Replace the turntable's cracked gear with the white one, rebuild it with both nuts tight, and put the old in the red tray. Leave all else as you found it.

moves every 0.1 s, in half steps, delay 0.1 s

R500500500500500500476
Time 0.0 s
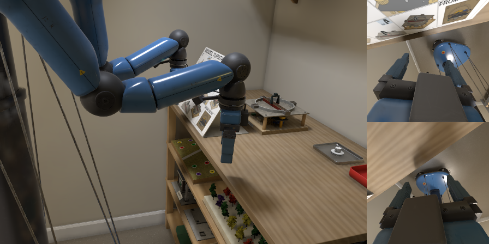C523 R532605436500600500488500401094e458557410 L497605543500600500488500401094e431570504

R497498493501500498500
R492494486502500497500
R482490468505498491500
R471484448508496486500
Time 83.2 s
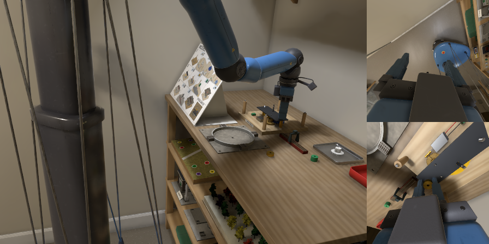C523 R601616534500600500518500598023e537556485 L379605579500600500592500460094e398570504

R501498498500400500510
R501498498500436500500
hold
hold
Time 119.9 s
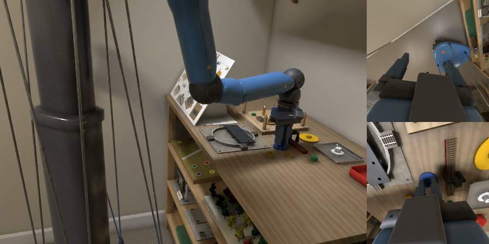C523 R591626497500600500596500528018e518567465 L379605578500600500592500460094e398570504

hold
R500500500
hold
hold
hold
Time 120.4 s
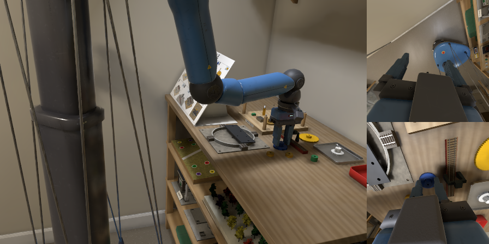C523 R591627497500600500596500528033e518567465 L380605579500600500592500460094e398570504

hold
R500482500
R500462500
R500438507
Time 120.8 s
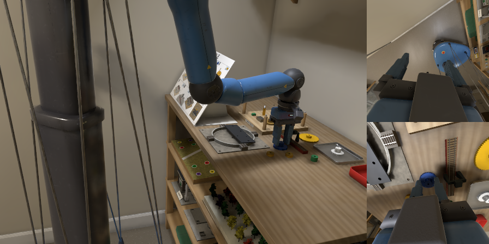C523 R591625497500600500596500528033e518567465 L379605579500600500592500460094e398570504

R501420517
R501418536500494500500
R501428558500486500500
R504448579499476502500
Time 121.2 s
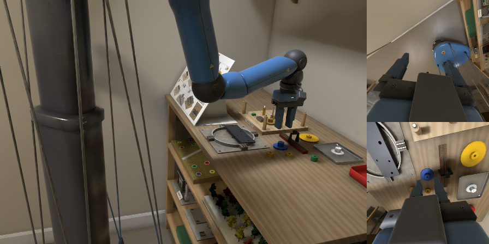C523 R591610501500600500595500530033e521567467 L379605578500600500592500460094e398570504

R505468593499470502500
R504486602500468500500
R504496602500470500500
R503502592502470501500
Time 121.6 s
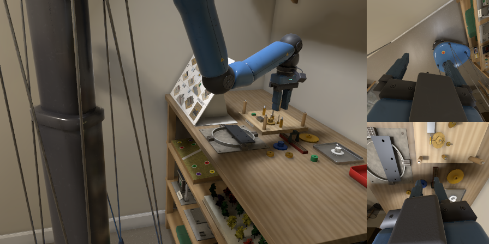C523 R592602521500600500587500549033e528562477 L379605579500600500592500460094e398570504

R502508582502470501500
R502516563500480500500
R503520544501492498500
R501520524
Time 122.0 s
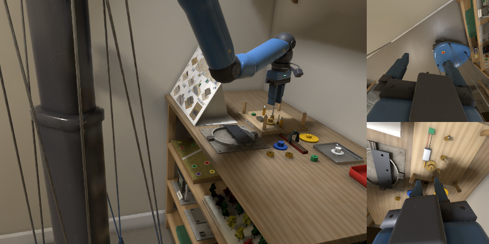C523 R593604539499600499576501565033e534557487 L379605579500600500592500460094e398570504

R501514510
R499508502
hold
hold
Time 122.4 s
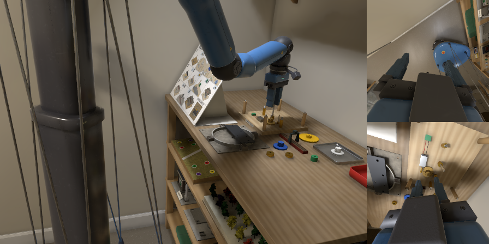C523 R593607543500600500575500566033e534556489 L379605579500600500592500460094e398570504

hold
R501510498
R501524498
R501540498
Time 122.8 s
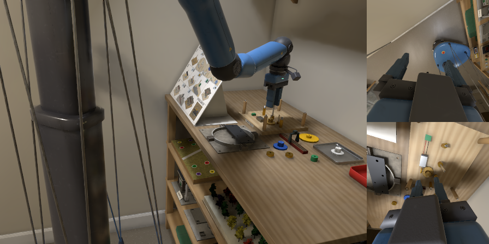C523 R593608543500600500575500566033e534556489 L379605579500600500592500460094e398570504

R502554501
R500554500
R500544500
R500530500
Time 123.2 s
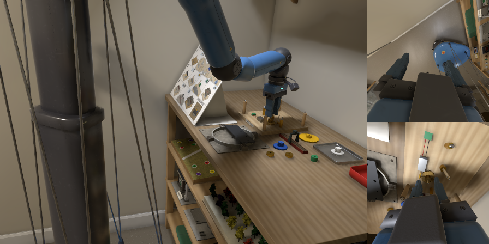C523 R593619543500600500575500566033e534556489 L379605579500600500592500460094e398570504

R500516500
R500506500
hold
hold
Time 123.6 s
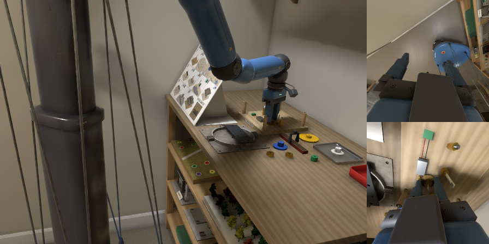C523 R593623543500600500575500566033e534556489 L379605579500600500592500460094e398570504

R498500499500500500467
hold
R500500500
hold
hold
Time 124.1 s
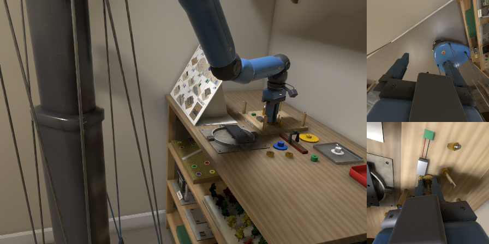C523 R593623543500600500575500566017e534556489 L379605579500600500592500460094e398570504

hold
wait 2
R500488500
R500472500
R498448499
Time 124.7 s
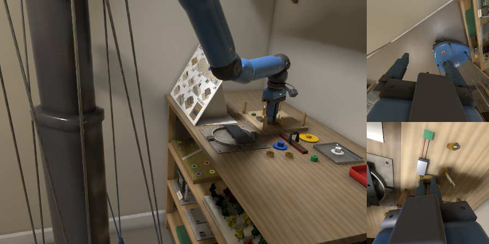C523 R593622543500600500575500566016e534556489 L379605579500600500592500460094e398570504

R498428499
R500424500
R499432497
R498450485
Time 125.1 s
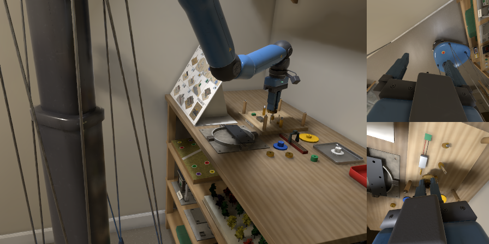C523 R593609543500600500575500566016e534556489 L379605579500600500592500460094e398570504

R494466468500504500500
R491480454500516500500
R489490443499528502500
R486496432499534502500
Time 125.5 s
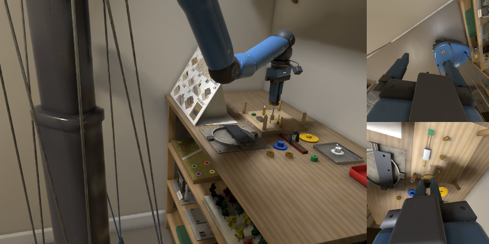C523 R592600536501600500579499562016e532558485 L379605579500600500592500460094e398570504

R485500424500536500500
R485516427500534500500
R489534436500530500500
R491558451500522500500
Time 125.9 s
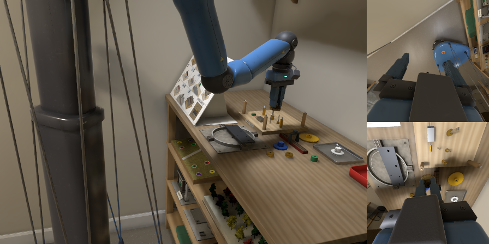C523 R589601521500600500592500539016e526564476 L379605578500600500592500460094e398570504

R492576464500514500500
R495580478
R499572490
R499558494
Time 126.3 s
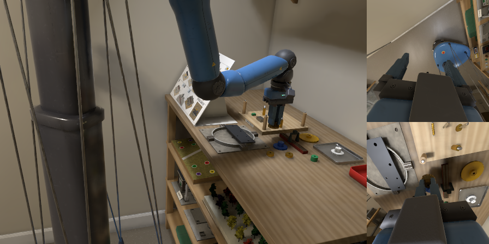C523 R587616512500600501596500528016e520566470 L379605578500600500592500460094e398570504

R499544497
R500528500
R500516500500500500517
hold
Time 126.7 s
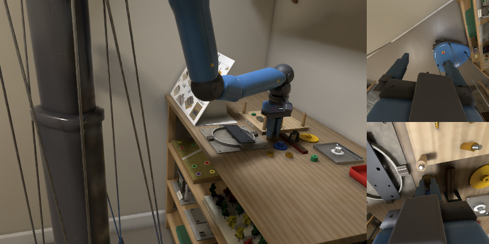C523 R587627512500600501596500528016e519567469 L379605579500600500592500460094e398570504

R500502500
hold
hold
hold
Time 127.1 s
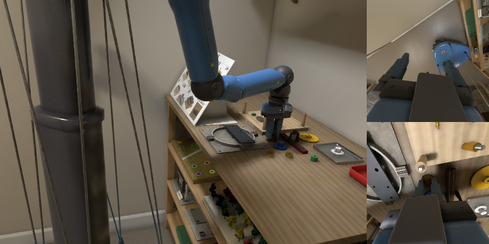C523 R587628512500600500596500528027e519567469 L379605579500600500592500460094e398570504

hold
R500498500
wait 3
R500480500
R501458498
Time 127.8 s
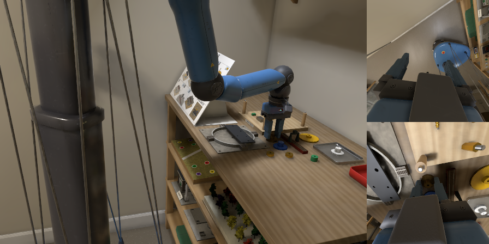C523 R587628512500600501596500528033e519567469 L379605579500600500592500460094e398570504

R508444495500504500500
R518442490500512500500
R540458483500536500500
R559480471499558502500
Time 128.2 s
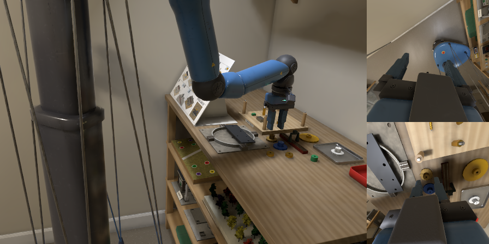C523 R589617511500600501597500524033e521566469 L379605579500600500592500460094e398570504

R575492465499572502500
R585498459500580500500
R589500457500582500500
R587498456498580499500
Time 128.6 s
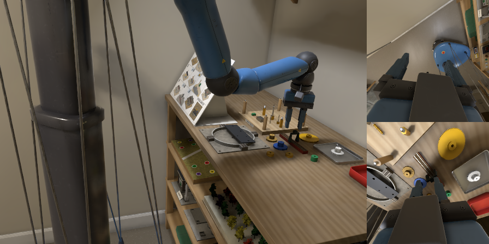C523 R604614503500600501596500472033e532562471 L379605579500600500592500460094e398570504

R586498458498580499500
R585498459500580500500
R579500462501576498500
R569502466499570497500
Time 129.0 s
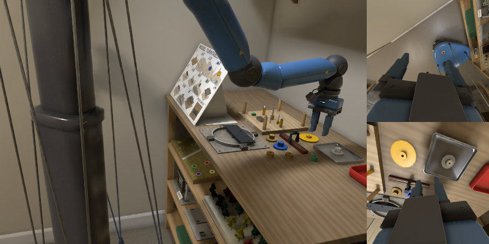C523 R624614494499600500562501422033e548554471 L379605579500600500592500460094e398570504

R553504472498554499500
R538506481500538500500
R521508490500520500500
R510508495
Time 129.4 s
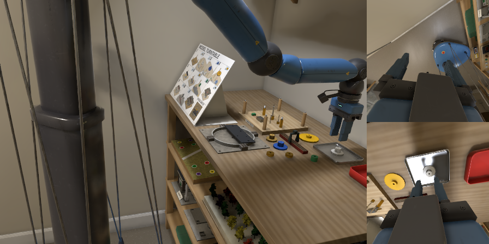C523 R636615488500600500524500403033e559545470 L380605578500600500592500460094e398570504

R504506498
hold
R500500500
hold
R500502500
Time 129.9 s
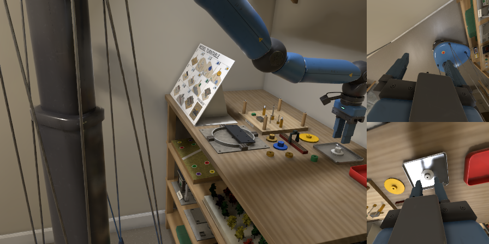C523 R638616487500600500522500402033e561544470 L379605579500600500592500460094e398570504

R502512501
R502524501499500497500
R499536502
R499542502
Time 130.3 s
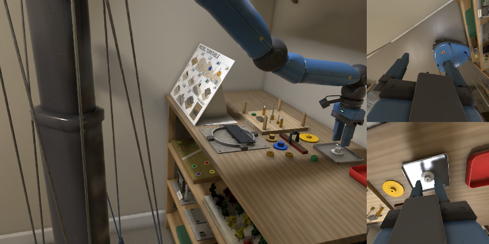C523 R638620487501600500522500402033e562543470 L379605579500600500592500460094e398570504

R500532500
R501520498
R501510498
R500502500
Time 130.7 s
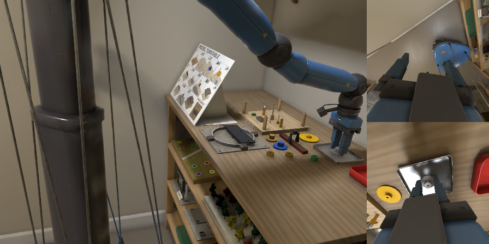C523 R638627487501600500522500402033e564540471 L379605579500600500592500460094e398570504

hold
R498500499500500500467
R500500500
hold
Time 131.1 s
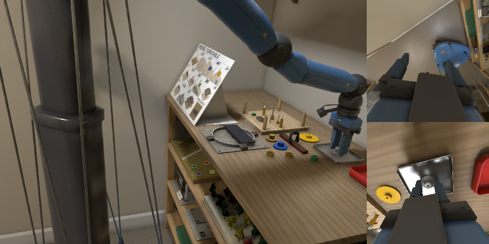C523 R638627487501600500522500402033e564540471 L379605579500600500592500460094e398570504

hold
hold
hold
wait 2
R500488500
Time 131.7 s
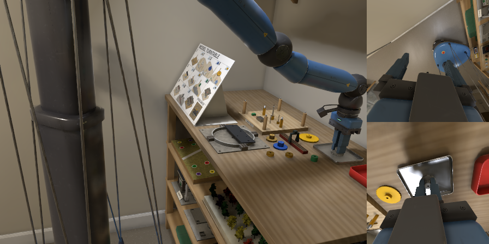C523 R638627487501600500522500402016e565540471 L379605579500600500592500460094e398570504

R500474500
R500454500
R497436501
R491424511
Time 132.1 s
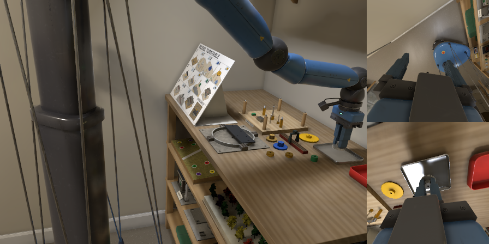C523 R638619487501600500522500402016e562543470 L380605579500600500592500460094e398570504

R478424524
R462434545
R449448562501502503500
R441464574501504503500
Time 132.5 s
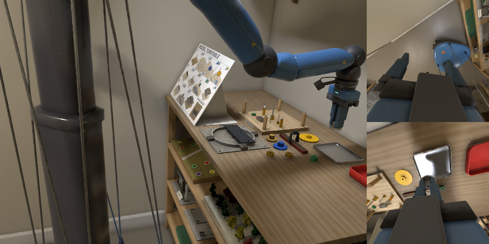C523 R632604494501600500522500402016e556548472 L379605578500600500592500460094e398570504

R435478580500506500500
R434488581500506500500
R434494581500506500500
R435498580
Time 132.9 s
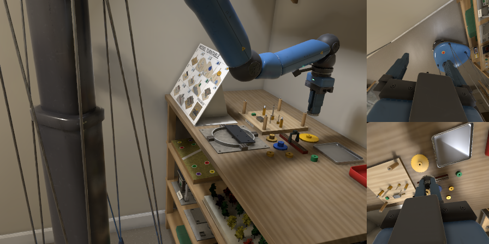C523 R618600512501600500517500402016e547553478 L379605579500600500592500460094e398570504

R435500580501504503500
R435502580501506503500
R436502578
R440506571500504500500
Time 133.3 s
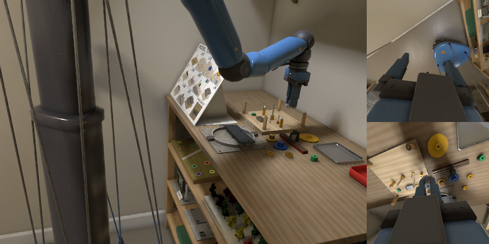C523 R603600530500600499514499401016e540555484 L379605579500600500592500460094e398570504

R449512562500504500500
R462524545
R478534527503502499500
R490542512
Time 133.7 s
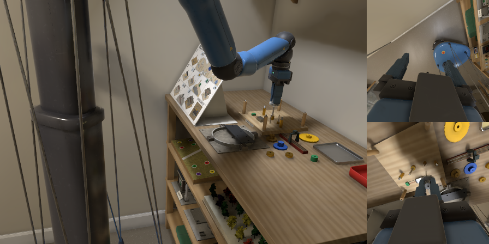C523 R593604542501600499512499401016e535556489 L379605579500600500592500460094e398570504

R498542503
R500532500
R501520498
R500508500
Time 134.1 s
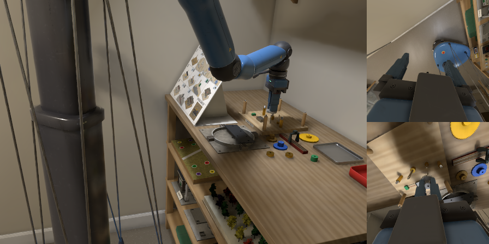C523 R593612543501600500511500401016e534556488 L379605578500600500592500460094e398570504

hold
hold
hold
R501500498
R501502498499500502500
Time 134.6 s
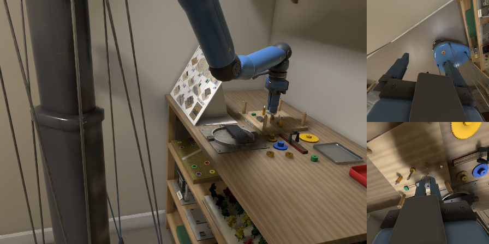C523 R593612543501600500511500401016e534557488 L379605579500600500592500460094e398570504

R502506501
R502508501
R500510500
R498510499
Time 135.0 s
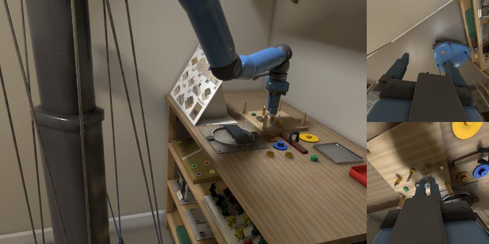C523 R593614543500600500511500401016e534556489 L379605579500600500592500460094e398570504

R498510499
R500510500
R500512500
R500510500
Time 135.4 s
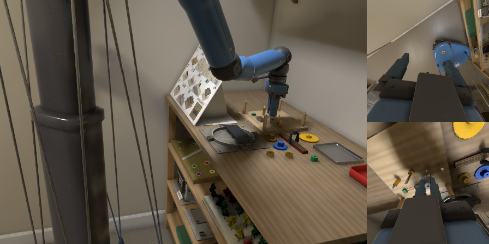C523 R593617543500600500511500401016e534556489 L379605579500600500592500460094e398570504

R500510500
R500510500
R500510500
R500510500
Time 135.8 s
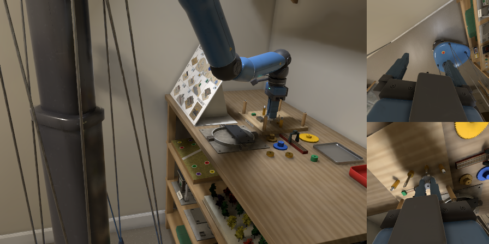C523 R593619543500600500511500401016e534556489 L379605579500600500592500460094e398570504

R500510500
R500510500
R500510500
R500510500
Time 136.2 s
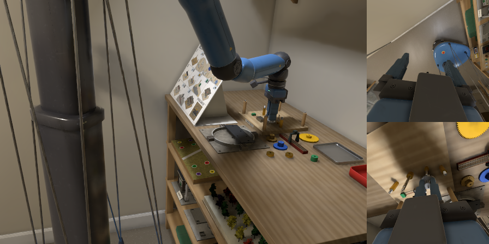C523 R593622543500600500511500401016e534556489 L379605579500600500592500460094e398570504

R500510500
R498512499
R498508499
hold
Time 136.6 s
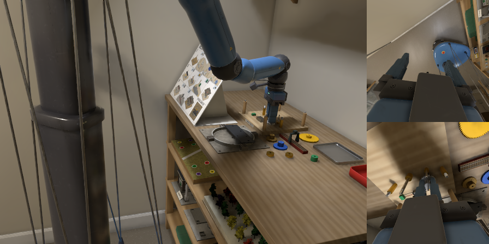C523 R593624543500600500511500401016e535556489 L379605579500600500592500460094e398570504

R500500500
hold
R500500500500498500517
hold
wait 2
